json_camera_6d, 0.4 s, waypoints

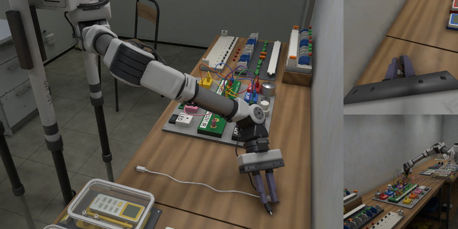R 254 219 842, 16 95 -27, -98 11 -17, 18. Base. Camera 677, 0 -83 -55
{"arm": {"position": [0.254, 0.219, 0.842], "rotation": [0.135, -0.286, -0.949, -0.978, 0.113, -0.173], "gripper": 0.018}, "base": [0.000, 0.000, 0.000]}

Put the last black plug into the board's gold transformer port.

{"arm": {"position": [0.254, 0.237, 0.850], "rotation": [0.134, -0.281, -0.950, -0.978, 0.115, -0.172], "gripper": 0.000}, "base": [0.000, 0.000, 0.000]}
